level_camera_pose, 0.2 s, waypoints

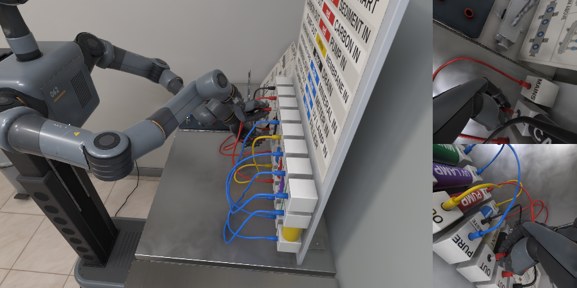R 146 517 749, 93 13 35, -16 99 5, 3, tips 15 37 123, 25 59 126, 6 55 125, -13 48 120. L 156 713 825, 86 26 -43, 9 -92 -38, 3, tips 16 -38 123, 25 -60 125, 6 -56 125, -13 -50 121. Base. Camera 791, -2 67 74, 100 3 0
R537629437593513535484599505003t500500500i500500500m500500500r500500500 L539678456586526457509408462003t500500500i500500500m500500500r500500500 B500500500

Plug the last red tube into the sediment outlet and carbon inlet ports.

R538629437593514533483598505000t504515495i499487495m500495497r500500499 L540679456587526458510408462000t502486495i499513496m500505498
